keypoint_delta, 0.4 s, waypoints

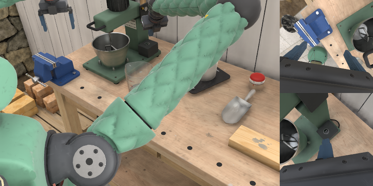R 0 701 1351, -19 85 50, 95 4 30, 0. L -397 606 1280, 0 100 0, 100 0 5, 110. Camera 873, -4 61 79, 100 7 0

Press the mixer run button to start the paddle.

R482542550495494508495494509 L500501501500499499500499499
